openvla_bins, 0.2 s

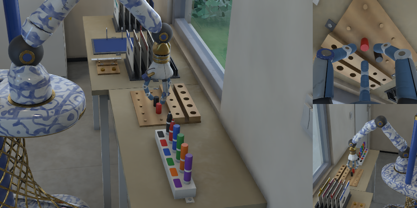R 11 -26 1668, -4 87 49, -40 -46 79, 40, tips 0 -28 147, 24 14 146, -24 14 147. Base. Camera 867, 3 -87 -49

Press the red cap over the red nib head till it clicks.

129 130 129 129 126 126 72 128 128 128 128 128 128 128 128 128 128 128 128
